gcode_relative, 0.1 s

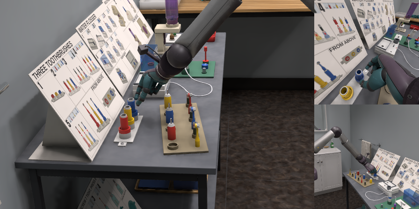R 695 -221 76, 53 4 -85, 2 -100 -3, 23, tips 15 20 124, 15 73 126, 7 43 74, -10 40 65, -22 39 58. Base. Camera 817 1308 718, -11 -91 -40, -99 14 -5

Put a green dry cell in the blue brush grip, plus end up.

G91 G1 X-20.1 Y-5.2 Z5.3 A-0.5 B-0.1 C-0.8 S15.6
